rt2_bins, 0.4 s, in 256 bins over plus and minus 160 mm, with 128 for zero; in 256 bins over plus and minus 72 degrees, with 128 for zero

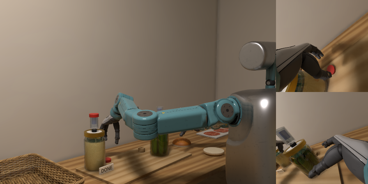R 501 236 114, -25 91 -34, 97 26 0, 96, tips 16 -12 123, 21 104 125, 4 106 126. L 472 580 115, 0 -1 -100, -86 -50 0, 63, tips 15 -8 124, 21 -86 125, 4 -86 125. Base. Camera -959 930 529, 94 -32 -13, -32 -95 -1

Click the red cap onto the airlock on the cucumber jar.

0 128 128 128 128 128 128 0 128 128 128 128 128 128 128 128 128 128 142 90 128 127 149 85 128 128 128 128 128 128 128 128 128 128 128 128
